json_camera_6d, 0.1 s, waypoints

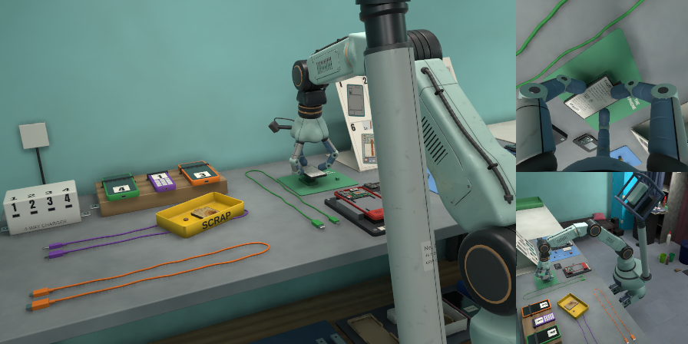R 130 -6 1268, 1 91 42, 63 -34 70, 43, tips 0 -33 133, 19 11 129, -27 20 134. Base. Camera 440, -6 -95 -32
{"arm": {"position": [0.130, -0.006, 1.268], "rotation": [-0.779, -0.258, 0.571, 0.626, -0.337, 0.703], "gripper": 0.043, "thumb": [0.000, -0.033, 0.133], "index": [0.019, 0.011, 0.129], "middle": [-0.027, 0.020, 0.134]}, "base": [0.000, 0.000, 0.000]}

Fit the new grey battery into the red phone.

{"arm": {"position": [0.131, -0.013, 1.263], "rotation": [-0.780, -0.303, 0.548, 0.626, -0.364, 0.689], "gripper": 0.029, "thumb": [0.000, -0.026, 0.130], "index": [0.019, 0.011, 0.129], "middle": [-0.022, 0.009, 0.129]}, "base": [0.000, 0.000, 0.000]}
